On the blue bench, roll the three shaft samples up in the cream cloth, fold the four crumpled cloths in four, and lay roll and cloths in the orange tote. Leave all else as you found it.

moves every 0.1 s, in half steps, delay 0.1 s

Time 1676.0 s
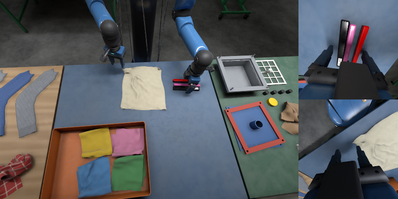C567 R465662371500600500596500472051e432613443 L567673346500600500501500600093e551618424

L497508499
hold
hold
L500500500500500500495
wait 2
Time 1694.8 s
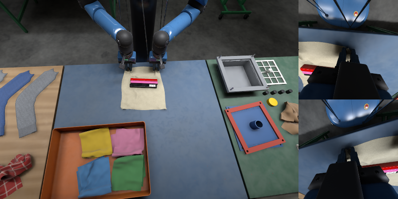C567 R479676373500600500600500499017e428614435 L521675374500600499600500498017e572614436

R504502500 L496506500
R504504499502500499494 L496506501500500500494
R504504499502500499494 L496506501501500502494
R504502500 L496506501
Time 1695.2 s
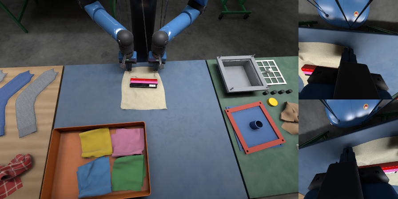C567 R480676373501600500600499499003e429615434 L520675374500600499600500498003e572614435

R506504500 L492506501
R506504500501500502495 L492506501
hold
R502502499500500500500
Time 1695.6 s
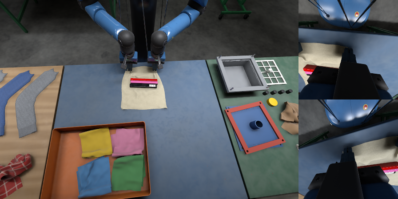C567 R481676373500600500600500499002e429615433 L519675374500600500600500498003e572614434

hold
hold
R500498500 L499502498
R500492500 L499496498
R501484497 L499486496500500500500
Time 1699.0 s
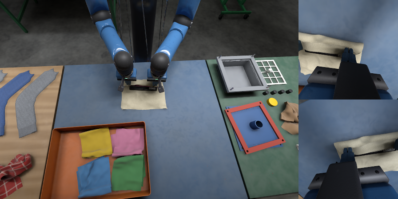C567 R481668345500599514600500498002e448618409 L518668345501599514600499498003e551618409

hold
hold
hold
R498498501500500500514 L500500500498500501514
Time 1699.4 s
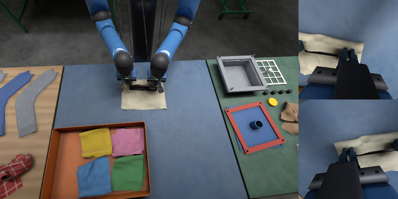C567 R481669345500599514600500498012e448618409 L518668344501599514600499498012e551618408

R499496503 L499498503
R501496504500500500515 L500496504500500500515
R501494504 L500494504
R500492504500500500506 L500492506500500500506
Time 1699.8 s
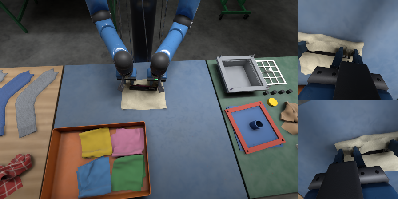C567 R481668345500599514600500498040e448618409 L518668345501599513600500498040e551618409

R499490509 L501488508
R501488513 L501486513
R500488517 L500488517
R500492515 L500492515
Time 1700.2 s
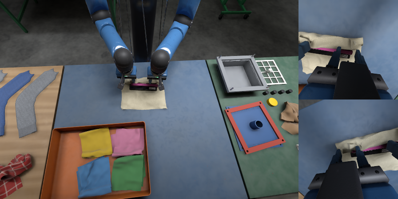C567 R481666347500599514600500498046e447618411 L519666347501599513600500498046e552618410

hold
hold
hold
hold
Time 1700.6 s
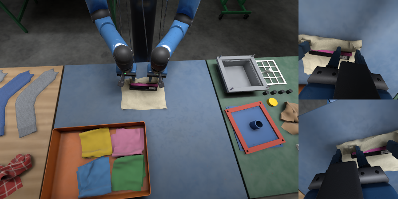C567 R481665349500599514600500498046e446619412 L518665349501599513600500498046e553619412

R500498506 L500500506
R501498513 L499498513
R500498522498500501500 L498498522
R500498528 L499498529
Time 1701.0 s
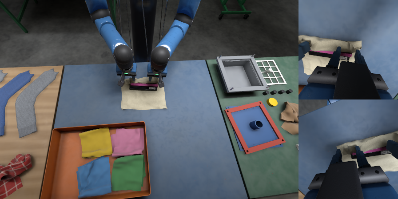C567 R481665350500599514600500498046e446619413 L518665350501599513600500498046e553619413

R500498532 L499498530498500501500
R499498530497500499500 L499498530
R499502530 L499502529
R501506530 L499506530
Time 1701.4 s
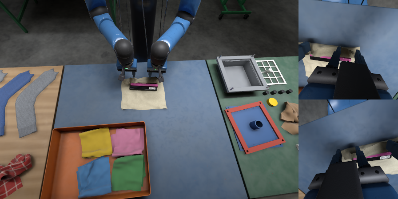C567 R481664357500599512600500498046e442618420 L518664357500599512600500498046e557618419

R500510528 L500510528
R500514526 L501514525
R502520516 L500522515
R500526506 L500526506
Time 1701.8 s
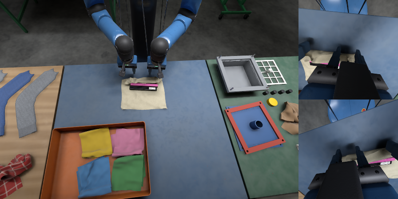C567 R481666363500599512600500498046e440618423 L518666362500599512600500498046e559618423

R500524500 L501522502
R499516498 L499516498
R500506496 L500506496
R501500491 L501500491
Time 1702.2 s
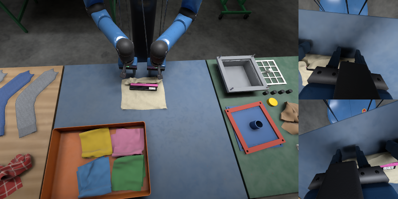C567 R481671363500599512600500498046e439618424 L518671363500599513600500498046e560618424

R500498485 L500498483
R498496479 L499496477
R499494475 L499494477
R499490475 L499490477
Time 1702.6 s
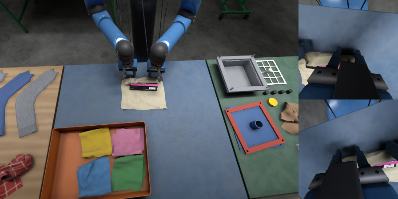C567 R481671360500599512600500498046e441618422 L518671360500599513600500498046e558618421

R500488478 L500488478497500499497
R500488478 L500490478
R499492477 L499492477500500500500
R499498477 L499496477
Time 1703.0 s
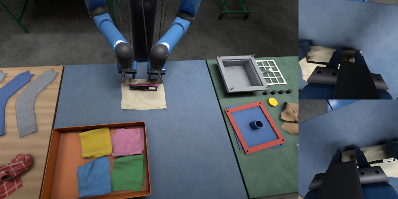C567 R481669355501599512600500498046e443618418 L518669355501599512600500498046e556618418

R500500474 L500500474
R500500474 L500500474
R501500476 L499500477
R499500477 L499498477
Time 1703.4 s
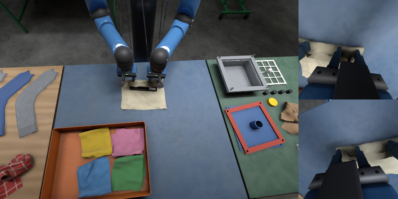C567 R481669350500599512600500498046e446619414 L518669349500599512600500498043e553619413

R499500477 L501500476
R500500474 L500502474
R499504475500500500497 L499504475
R499504475 L499504477
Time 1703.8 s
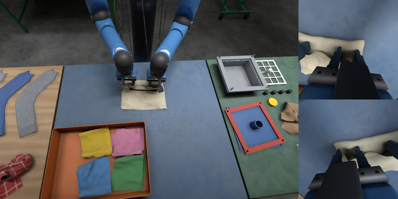C567 R481669344500599512600500498046e448618409 L518669344500599512600500498043e551618409

R499504477 L499504477
R501502476 L501504476
R501502476 L500502474
R499502477 L499500477
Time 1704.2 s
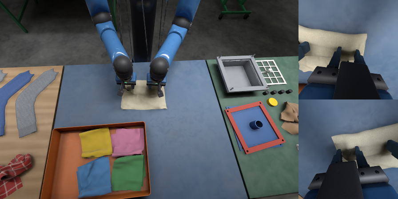C567 R481670338501599512600500498043e450618404 L518670338501599512600500498043e549618403

R499502481 L499500481
R500502489 L499502487
R500500496
hold
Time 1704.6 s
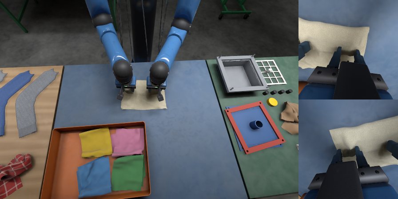C567 R481671335501599512600500498043e451618401 L518670334501599512600500498043e548618401

L500498500
hold
R499500498
R500500489 L503500492
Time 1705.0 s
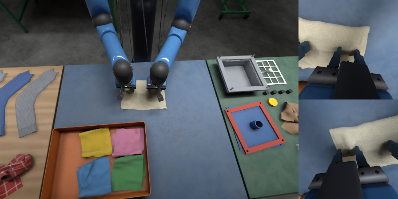C567 R481670335500599512600500498043e451618401 L518670334501599512600500498043e548618400

R501498480498500501497 L508498482498500501500
R501498465496500501500 L513498467496500500500
R502500452494500500497 L517500457494500500500
R502500445491500499500 L517500450494500500500
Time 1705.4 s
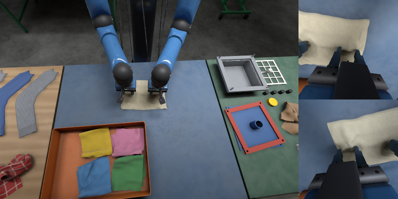C567 R481670329500599510600500498040e452617398 L520670329501599510600500498043e548617398

R502500445492500501500 L516500448493500499497
R503500447494500500500 L517502450491500499500
R503502447493500499500 L517504450492500501495
R500502446491500499500 L517504450492500501500
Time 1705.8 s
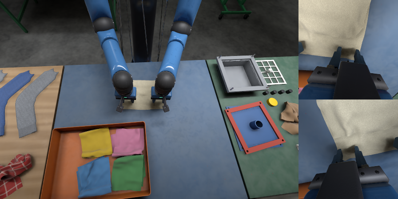C567 R482671317500600505600500498040e454615390 L523671318500600505600500498039e547616392

R501504450492500501500 L514506454491500499500
R502510467494500500500 L509512468
R500514485 L503514486
L501508497
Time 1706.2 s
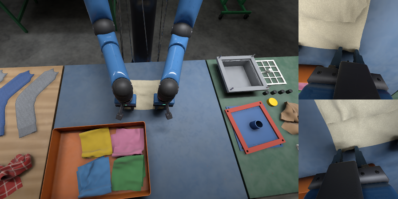C567 R482673308500600500600500498040e456613383 L526673309500600501600500498038e546614386

hold
hold
hold
R501504502 L499502503
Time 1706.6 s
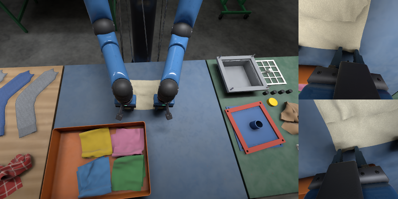C567 R482673308500600500600500498040e456613383 L526673309500600500600500498038e546614386

R500508504 L500506504
R500508506 L500506506
R501506508 L501506508
R500506506500500500497 L500506506
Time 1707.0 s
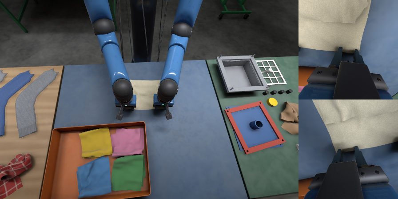C567 R482675308500600500600500498040e456613384 L526675310500600500600500498038e546614387

R499506503 L499506503
R500506500 L500506500
R500504500 L500506500
R500504500
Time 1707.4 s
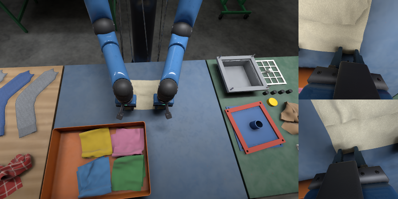C567 R482676309500600500600500498037e456613384 L526675310500600500600500498038e546615388

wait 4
R500504500500500500494 L500506500500500500493
hold
hold
L500506500500500500504
hold
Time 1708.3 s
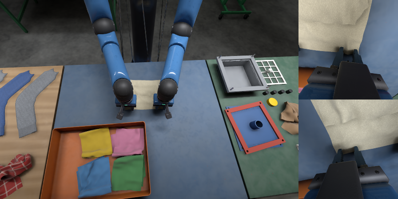C567 R482676309500600500600500498033e456613384 L526675310500600500600500498031e546615388

hold
R500504500500500500495 L500506500500500500496
R502504499 L498506501
R504504499500500500495 L498506501500498500490
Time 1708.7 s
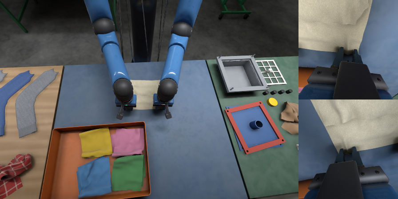C567 R482676309500600500600500498026e456613384 L526675310500600499600500498031e546615388

R504504500 L496506501500498500490
R504504500500500500495 L496506501502500499494
R504504500 L496506501
R504504499502500499494 L496506501500500500495
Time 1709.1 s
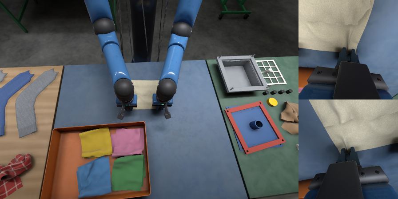C567 R483676309500600500600500498017e456613384 L525675310500600500600500499016e546615387

R504504500 L496506500
R504504500500500500494 L496506501500500500494
R504504500500500500495 L496506501500500500494
R504504499501500502495 L496506501
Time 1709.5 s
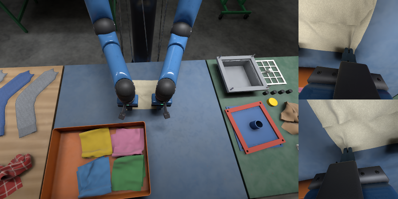C567 R484676309500600500600500498002e456613384 L524675310500600499600500499003e546615387

R508504499 L492506501
R508504499500500500500 L492506501
hold
L498506501
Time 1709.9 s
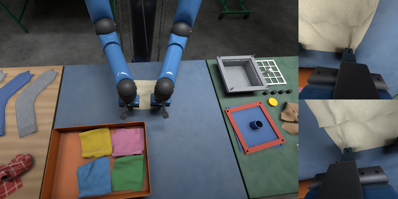C567 R485676309500600500600500498002e457612383 L523675310500600499600500499003e545614387

hold
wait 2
R500504500500500500512 L500506500502500499512
hold
hold
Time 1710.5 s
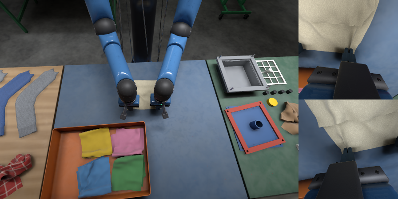C567 R485676309500600500600500498002e457612383 L522675310501600500600499499003e545614387

hold
hold
hold
R497504499500500500510 L503506501500500500510
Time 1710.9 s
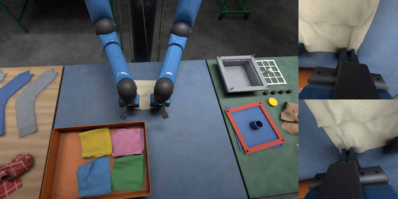C567 R485676309500600500600500498014e457612383 L522675310501600500600499499014e545614387

R494504500 L507506501
R489504500500500500510 L511506500500500500510
R487502501 L513506501
R487502501500500500505 L513504501500500500504
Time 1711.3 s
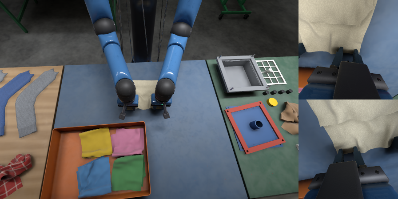C567 R484676309500600500600500499033e457613384 L524675310500600499600500499034e546614387

R487500499 L513502501
R491494499 L511496500
R496482500 L506484500
R499476503500510500497 L501476502500492500497
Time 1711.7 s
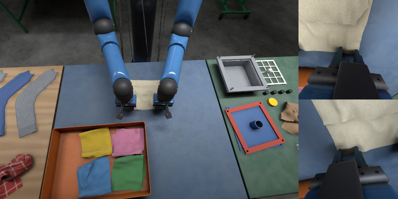C567 R482675309500600500600500499038e456613385 L526675310500600500600500499038e546615388

R499476507500524500500 L499476507500476500500
R498480512500532500500 L499482509500466500496
R496486512500536500500 L499488509500464500500
R497492510502536499496 L499492507500464500500
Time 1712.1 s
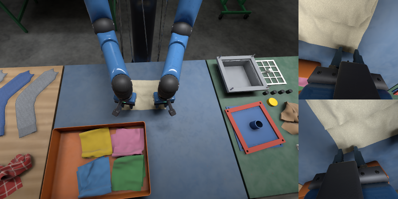C567 R481670311500600499598500480035e455614386 L526670312500600500598500517034e547615389

R497496510502536499500 L499494507500464500500
R498494512500536500500 L499494509500464500495
R496494512500536500500 L499496509500466500500
R498494512500536500496 L497496510500466500500
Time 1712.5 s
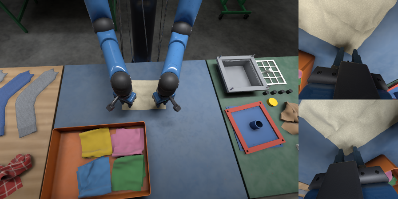C567 R481669313500600500589500454031e454614388 L526669313500600499590500544029e547615390

R498496512500536500500 L497496510500464500500
R500498511501536502500 L497498508500464500496
R502498510501534502500 L496498506500464500500
R504500509500534500496 L494498507500464500500
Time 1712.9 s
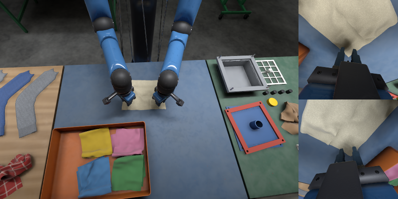C567 R481668315500600500573500431027e454615390 L525668315500600499575500566025e547616392

R503500507500536500500 L495500509500464500500
R503500507500536500500 L495500509500464500497
R506500509500536500500 L495502509500466500500
R508502510500536500497 L493502509500466500500
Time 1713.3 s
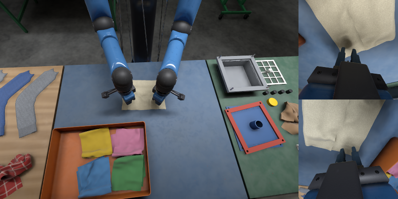C567 R481668317500600500551500414023e454615392 L524668317500600499554500584022e547616393

R507504508500536500500 L492502507500464500500
R507504508500536500500 L492504507500464500497
R507504508500534500500 L490506508500464500500
R507508508502534499496 L490506508503464501500
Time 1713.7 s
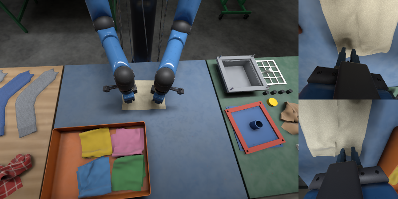C567 R483669319500600500526500403020e454616393 L522669319501600500529500596019e547616394

R509512507502536499500 L491510506503464501500
R509514505502532499500 L490514502502470499500
R506518504504522500500 L490518502504480499500
R505516502504512500500 L494514500504488500497
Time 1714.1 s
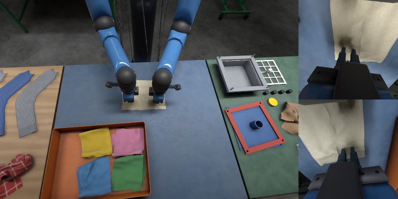C567 R485671320500600502502502400016e454616393 L520672320501600501505499600019e547616394

L498508501
R500502500
hold
hold
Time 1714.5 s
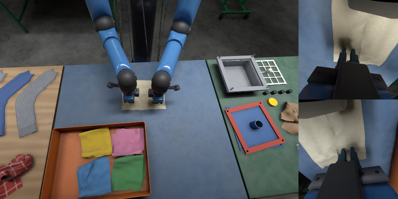C567 R485673320500600503498503400016e455615392 L520673320500600503502497600016e546616393

hold
hold
R501502504 L499502503
R500506506 L500506506
R499508509 L499508509
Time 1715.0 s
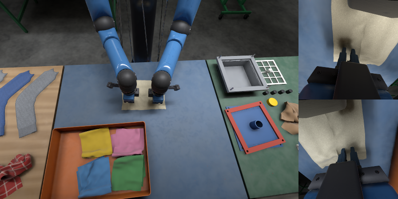C567 R485674321500600503498503400016e454616393 L519674320500600503502497600016e546616394

R499508509 L499508509
R500506504 L500506504
R501506502 L500504500
R500506500 L500504500
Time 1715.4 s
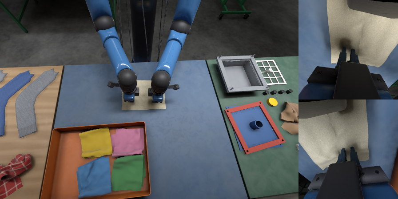C567 R485675322500600503498503400016e454616394 L519675321500600503502497600016e547616395

R500504500500500500508 L500506500500500500508
R500504500
R500504500500500500500
hold
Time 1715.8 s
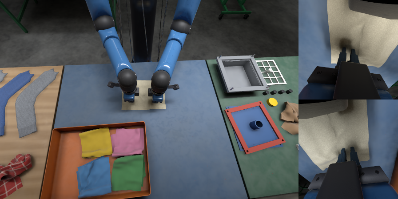C567 R485676322500600503498503400016e454616394 L519675321500600502502498600022e547616395

hold
hold
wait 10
R499504498500500500508 L500506500500500500508
R501504502 L501506504
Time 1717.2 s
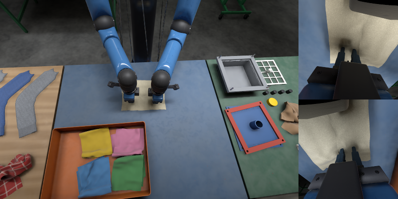C567 R485676322500600502498502400024e454616394 L519675321500600502502498600023e547616395

R500504506500500500515 L501506508500500500516
R499504509 L500506511
R500504511502500499516 L500506511502500499518
R500504511 L502506510
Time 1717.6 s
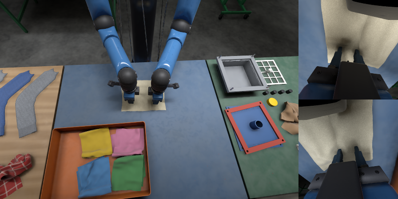C567 R485675324500600502499502400047e453616396 L519675323500600501502499600047e547617397

R499504509501500502508 L502506510502500499508
R499504509 L502506510
R499504509502500499508 L502506510502500499508
R500504511 L501506513
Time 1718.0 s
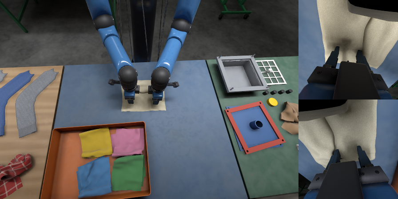C567 R485675325500600501499501400061e453617397 L519675325500600501502499600062e548617398

R500504511 L501506513
R498504512 L501506513
R498504512 L501506513
hold
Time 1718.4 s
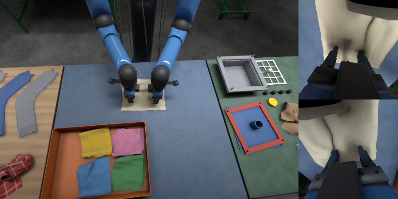C567 R485675327500600502499502400062e452617399 L519675327500600500502500600064e548618401

hold
hold
R501504502500500500506 L501506504503500501505
hold
hold
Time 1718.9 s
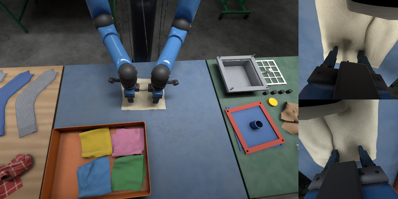C567 R485675328500600501499501400062e452617399 L519675327500600500502500600064e549618401

L501506504504500499500
L501506502
hold
R500504500503500501506 L501506502502500499506
